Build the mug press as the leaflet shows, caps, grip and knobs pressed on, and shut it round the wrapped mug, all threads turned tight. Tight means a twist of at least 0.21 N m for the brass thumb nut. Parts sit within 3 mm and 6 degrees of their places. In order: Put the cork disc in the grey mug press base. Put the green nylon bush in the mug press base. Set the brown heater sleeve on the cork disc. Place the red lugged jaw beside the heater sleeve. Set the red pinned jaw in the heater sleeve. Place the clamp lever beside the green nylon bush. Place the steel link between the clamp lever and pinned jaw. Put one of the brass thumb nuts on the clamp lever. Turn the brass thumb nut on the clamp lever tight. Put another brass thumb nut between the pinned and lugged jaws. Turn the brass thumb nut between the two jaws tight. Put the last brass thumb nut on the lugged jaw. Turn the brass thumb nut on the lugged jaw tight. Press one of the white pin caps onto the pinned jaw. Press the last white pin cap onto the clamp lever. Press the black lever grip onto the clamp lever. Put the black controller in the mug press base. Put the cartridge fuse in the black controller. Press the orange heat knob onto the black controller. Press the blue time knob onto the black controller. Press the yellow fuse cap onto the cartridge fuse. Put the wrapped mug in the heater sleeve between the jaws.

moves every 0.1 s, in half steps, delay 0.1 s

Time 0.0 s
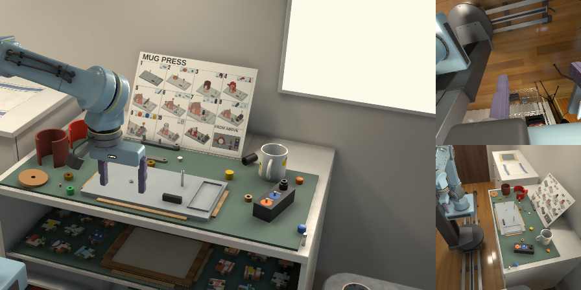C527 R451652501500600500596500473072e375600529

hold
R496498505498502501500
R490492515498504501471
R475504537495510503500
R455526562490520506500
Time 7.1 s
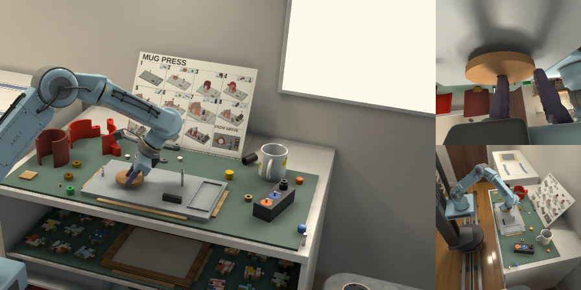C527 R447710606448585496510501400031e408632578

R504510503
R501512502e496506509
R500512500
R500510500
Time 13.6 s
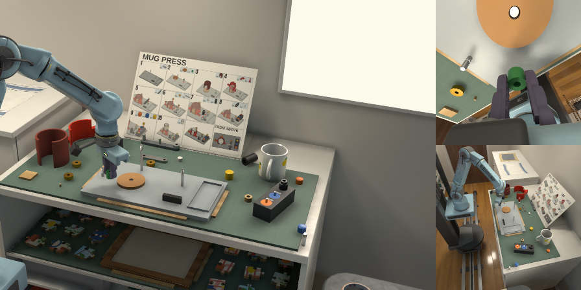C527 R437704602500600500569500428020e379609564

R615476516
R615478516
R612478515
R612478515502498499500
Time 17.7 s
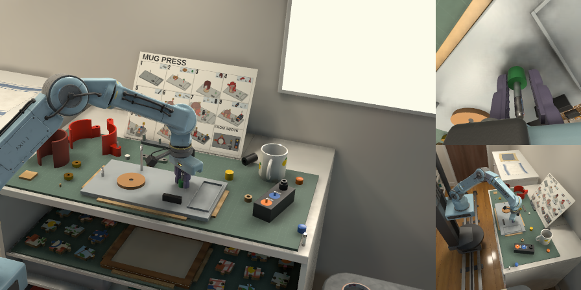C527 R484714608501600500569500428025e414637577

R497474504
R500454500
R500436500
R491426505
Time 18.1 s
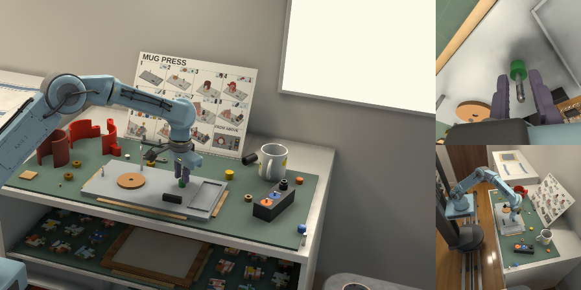C527 R484706608501600500569500428025e412634576

R475422512
R446438521
R416466531500498500500
R395486541501498502491
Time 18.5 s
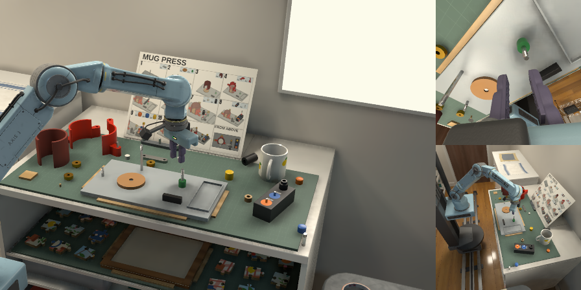C527 R478693610501600501569500428025e406628575

R389492544
R387494543498498501500
R385494544
R387494543
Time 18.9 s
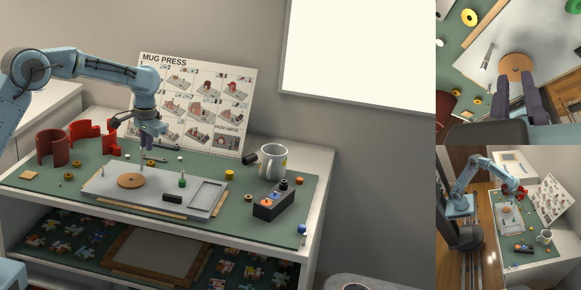C527 R454691619500600501570500429016e390619575

R387494543500498500500
R387496543
R387496543500498500500
R387494543498498501500
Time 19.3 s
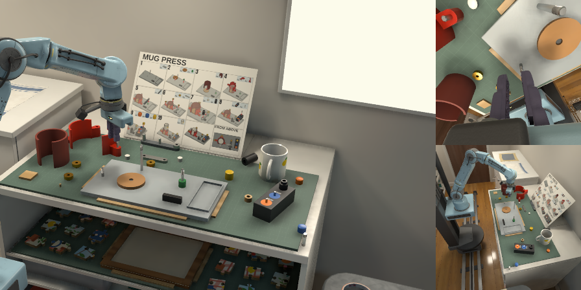C527 R427690630501600501571500430016e374612573

R387494543
R388496545500498500500
R388496542
R387494543500498500500
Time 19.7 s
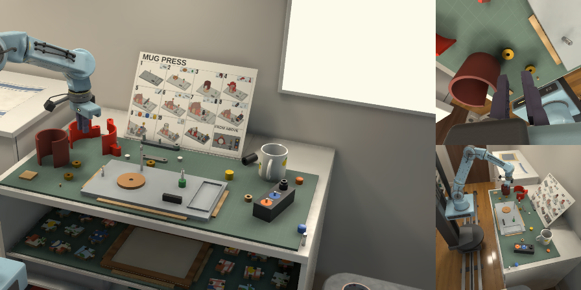C527 R405689638501600500572500431016e366611573

R387496543498496501500
R398502539
R415512532
R443522521
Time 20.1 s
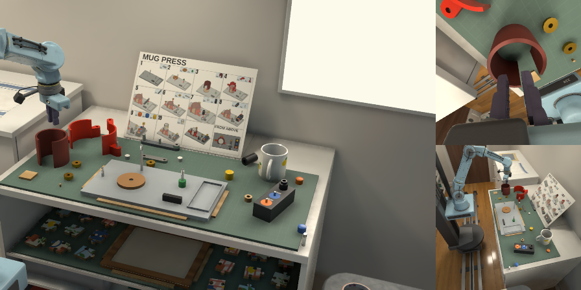C527 R382688647501600500573499432016e357611575

R474528510e483510514
R493524504
R498512501
hold
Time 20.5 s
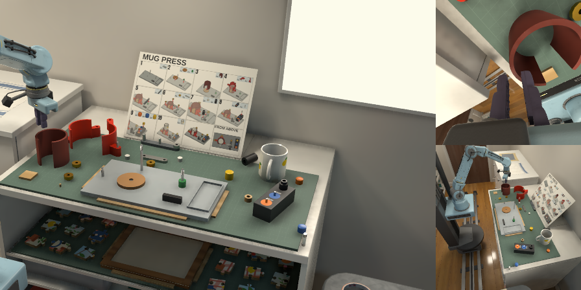C527 R374693650500600500573500432016e353613578

hold
hold
R505516502502500499500
R507530505
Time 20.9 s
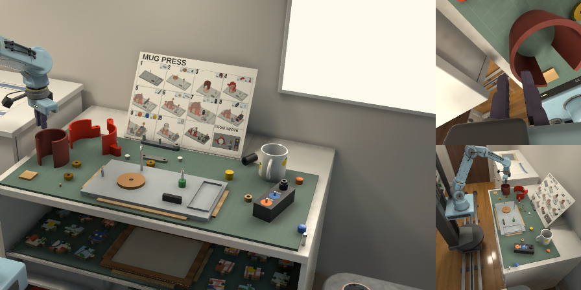C527 R374694650500600500573500432016e353613578

R505538504
R503536501
R503526498502498499500
R505514497
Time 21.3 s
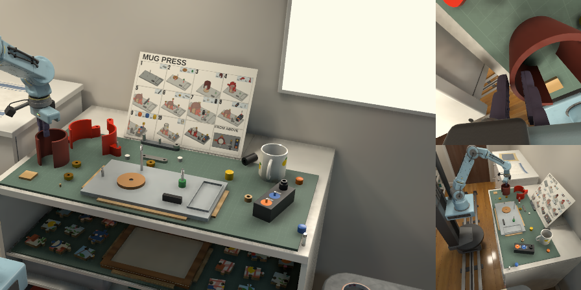C527 R375702650501600501574500432016e353615581

R503504496500500500500
hold
hold
R502500499500500500484
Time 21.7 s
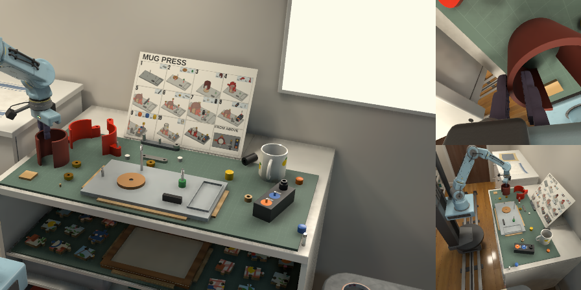C527 R375702650501600501574500432016e353615581

hold
hold
hold
hold
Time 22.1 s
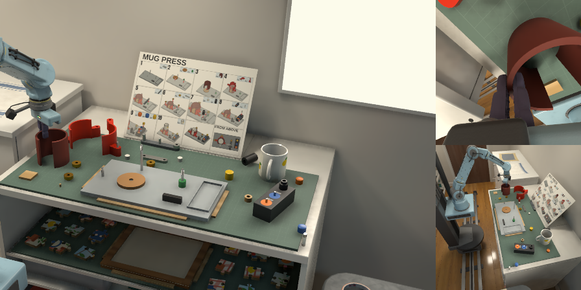C527 R375702650501600501574500432006e353615581

hold
R501482502
R503460501
R512438493
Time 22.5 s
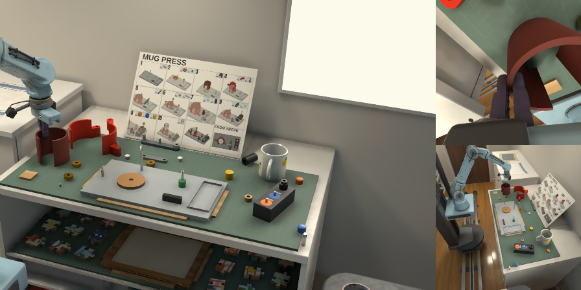C527 R376700650501600501574500432006e353615581

R530434483
R565450468500502500500
R594474452500504500500
R608486444
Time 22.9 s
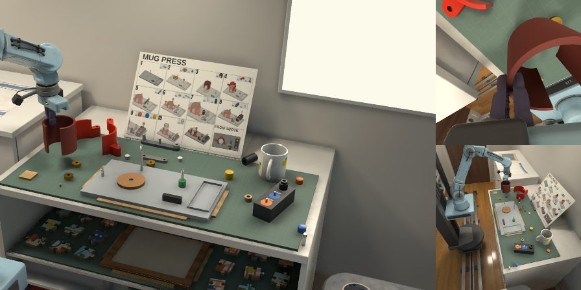C527 R386689645501600501573500432006e356611575

R612486442500504500500
R608486444
R608488444499504498500
R611488444
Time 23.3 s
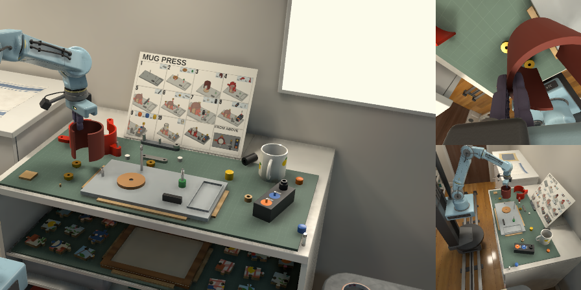C527 R409686632500600501571501430006e365609569

R609488445
R605492446498504501500
R593502450
R569522464
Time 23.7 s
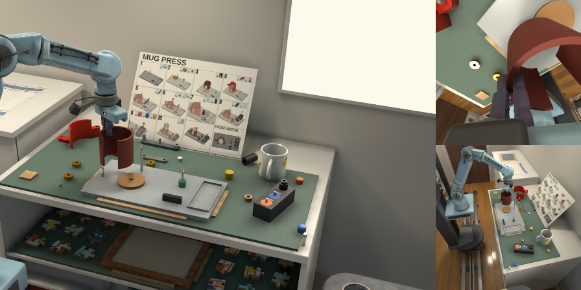C527 R432684621500600501570500428006e375610568

R543538478501502497500
R519542489
R506536494
R502522499
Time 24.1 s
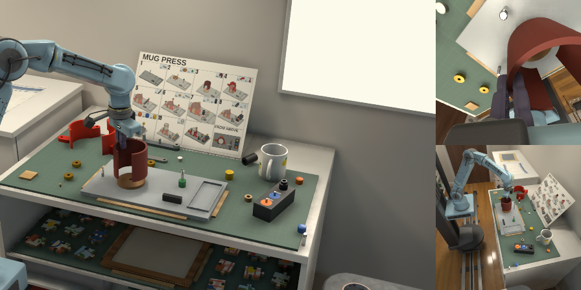C527 R441693616501600501569500428006e381613570

hold
hold
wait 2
R498500501
R498506501498502501500
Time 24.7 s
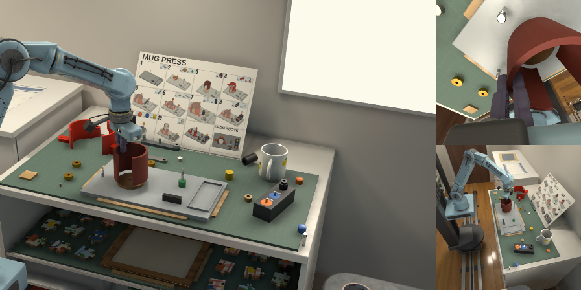C527 R441694616501600501569500428006e381613570

R499510503
R501510502499502498500
R500510500
R499510498
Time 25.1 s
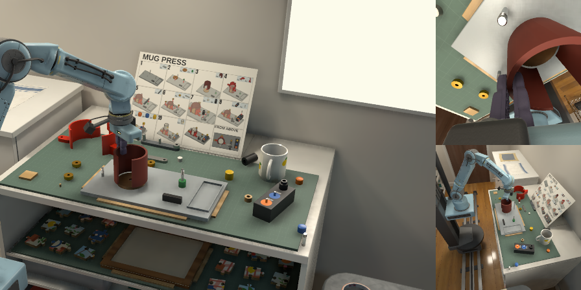C527 R441696617501600501568500427006e382614571

R500510500
R502510499e499504510
R502508499
hold
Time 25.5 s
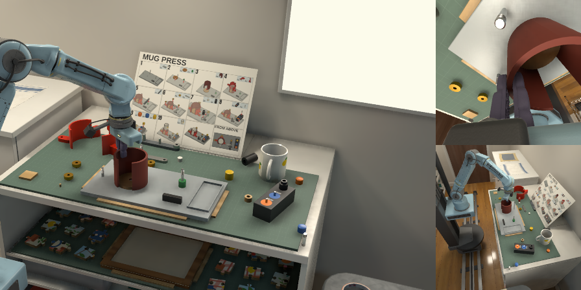C527 R441699617501600500568500427006e382614572

hold
R498502501500500500510
R498502501500500500507
hold
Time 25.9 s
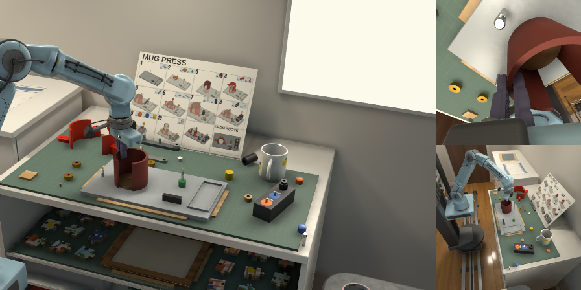C527 R441699617501600501568500427013e382614573

hold
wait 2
R498496501
R497482502
R499466503
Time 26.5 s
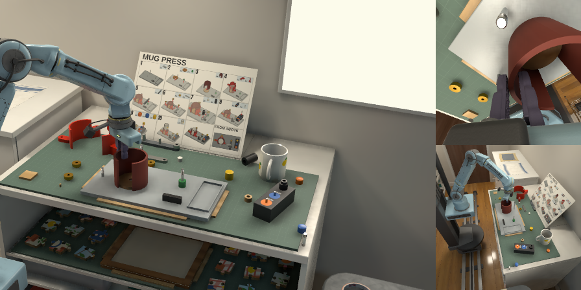C527 R440697617501600500568500427013e381614572

R501452502
R497450504499496503500
R479464519499478503500
R461482536497460502522
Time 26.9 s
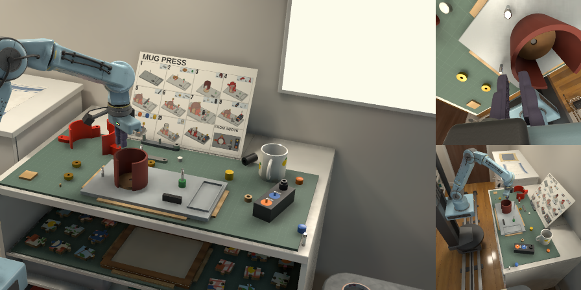C527 R440688618500600500570500429013e380612570

R447498548495446503500
R441506554496440505500
R437510556495436503500
R437510559494436501500
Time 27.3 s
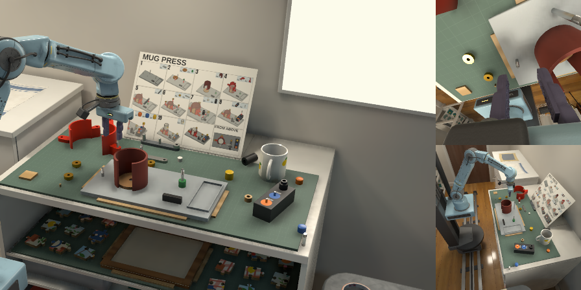C527 R426688630499600496595499469035e377613573

R438510558494438501500
R438512558494436501500
R439510555496436500500
R439510555496436500500
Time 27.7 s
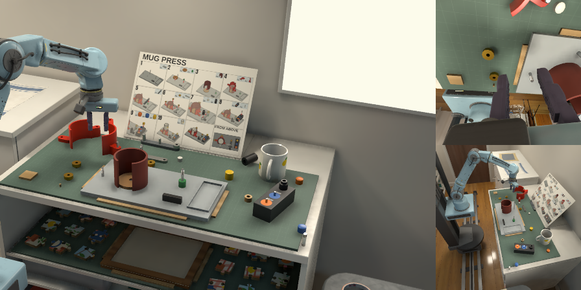C527 R414690641502600491599499511035e375616578

R440510557495436498500
R439510559495436498500
R438510558496438497500
R439510559496436497500
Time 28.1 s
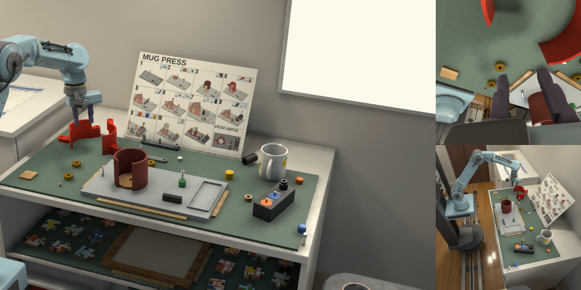C527 R399692655509599489579499561035e371621587

R441510558497436495500
R441512558497438495500
R445510554498442497500
R455510546498450497500
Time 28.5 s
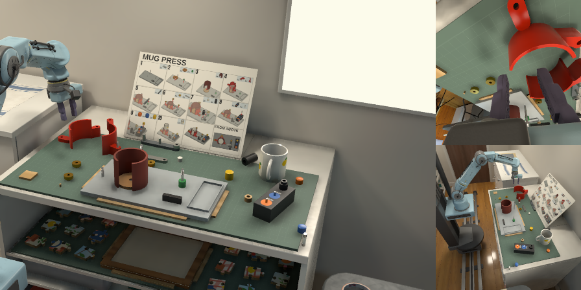C527 R387694668517598493543499590035e367626594

R470514528501468497500
R485518513502486499500
R496514505500494500500
hold
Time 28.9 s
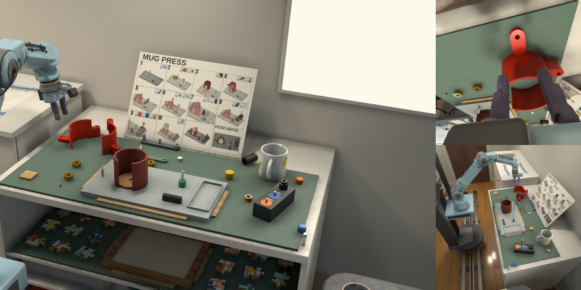C527 R383697672519598495528499596035e365628596

hold
hold
R504516503500502500500
R508532507500504500500
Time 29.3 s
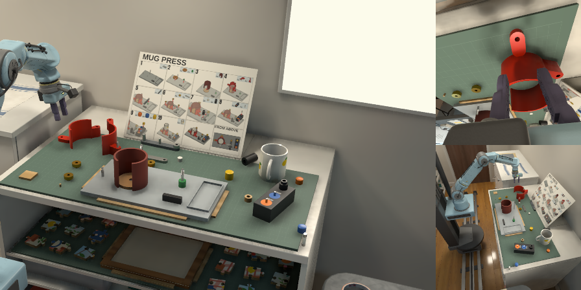C527 R383698672519598496528499596035e365629596

R507542505
R503546501
R499548498
R500548500
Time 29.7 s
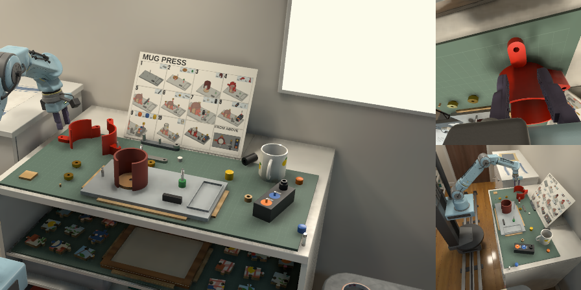C527 R384707673519598495529499596035e366632599

R500546500
R500542500e492512511
R501532502e493510508
R500516504e498508505
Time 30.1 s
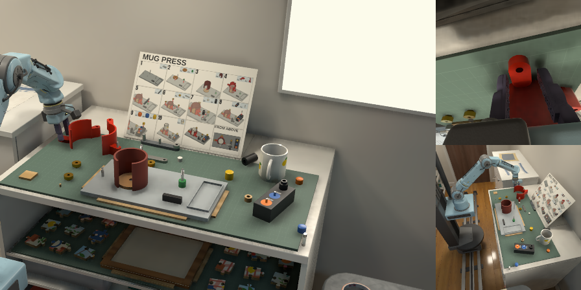C527 R384717673519598495529499596035e366635602

R501508502
hold
R500500500
R500500500500500500465
hold
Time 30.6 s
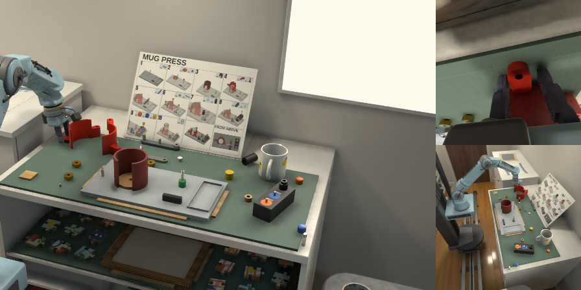C527 R384718673519598495529499596035e366636603

hold
hold
hold
hold
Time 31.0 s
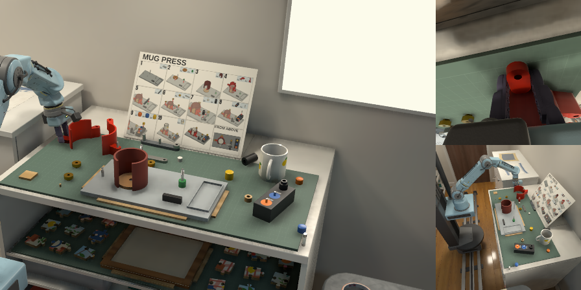C527 R384718673519598495529499596026e366636603

hold
hold
R500480500
R500458500
R501430502
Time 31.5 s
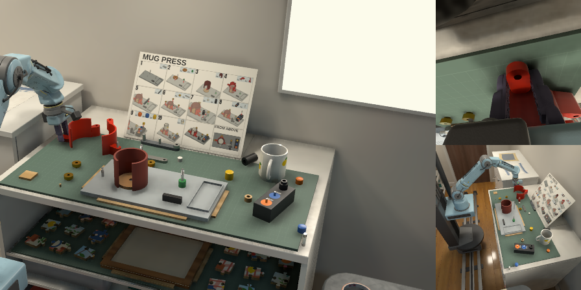C527 R384714673519598495529499596025e366634602

R502414499
R508406491
R519416476
R535438453
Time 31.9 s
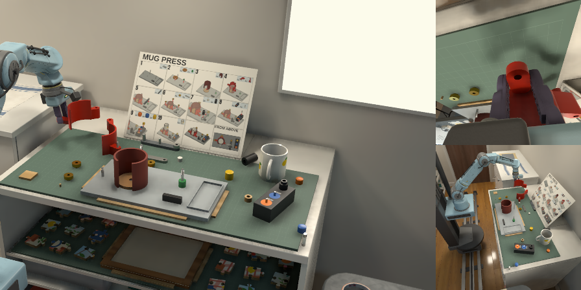C527 R386696671519598495529499596025e366628596

R550462430
R562478415
R565488408500502500500
R566492405
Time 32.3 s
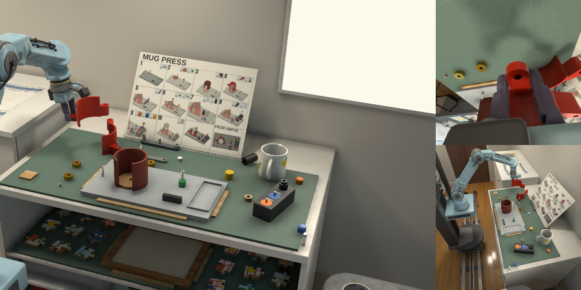C527 R398690654519598495529499596025e370617582

R568492404
R567490407502502499500
R569490406
R568492404
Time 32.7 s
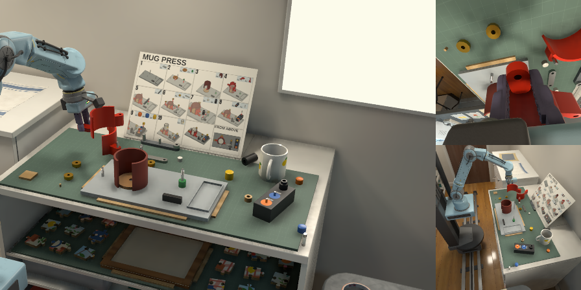C527 R411689635519598495530499595025e373611570

R566492405499502498500
R560492416
R551496428
R534506454
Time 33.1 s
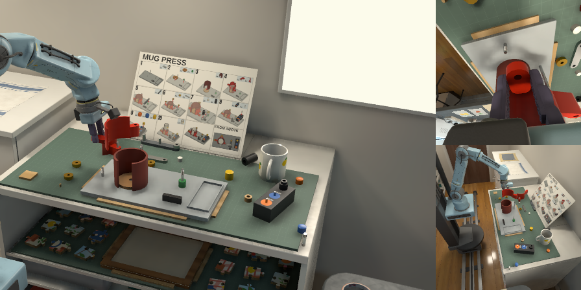C527 R425688616519598495531499595025e375606558

R517514477
R506512494
hold
R500498500
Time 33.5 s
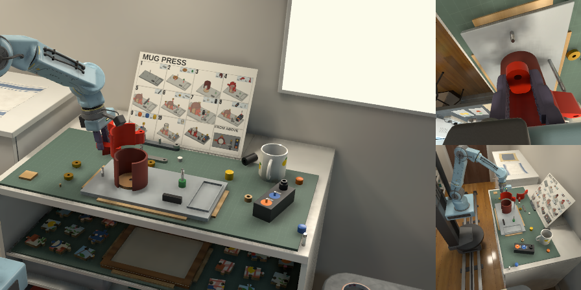C527 R428690611519598494531499595025e376605556

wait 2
R501502502501502497500
R503506501
R503510501499500498500
R502510499499500498500
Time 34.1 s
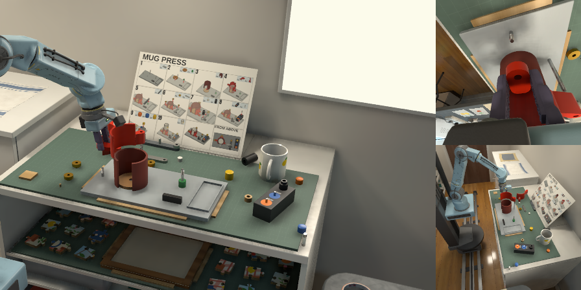C527 R428691612520598495532499595025e376605556

R500510500
R500508500
hold
hold
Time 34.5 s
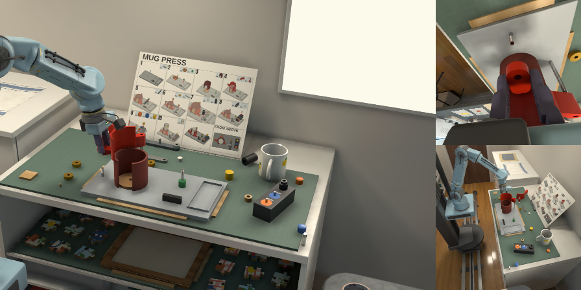C527 R429693612521598494532499595025e377606557

hold
R499516498
R501534497498498501500
R501546497
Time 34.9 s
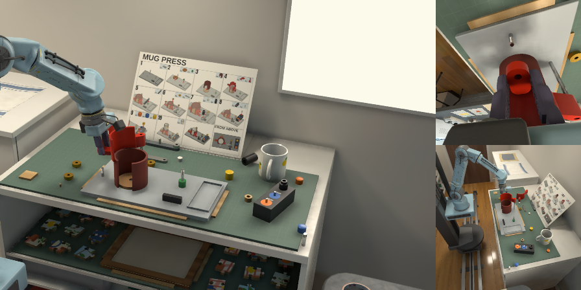C527 R429695612521598495531498595026e377606557

R501548497497498504500
R500546496497496504500
R499540494
R497530495
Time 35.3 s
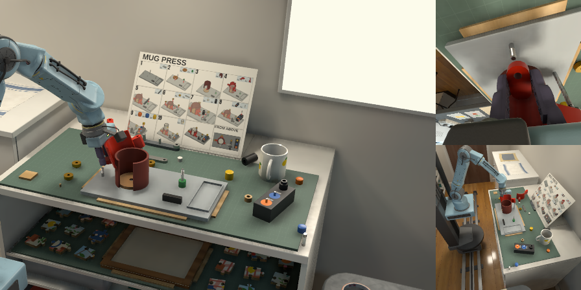C527 R429703612524597496529496596026e379607561

hold
hold
hold
R497508495496498509500
R497496499500500509500
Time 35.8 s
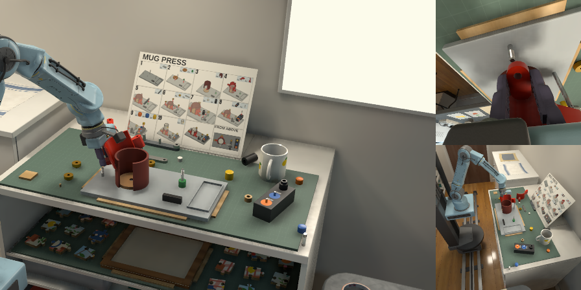C527 R429704612524597497529496595026e378608561

R494488501501500513500
R494484501502502515500
R495484503503502517500
R495482503504500519500
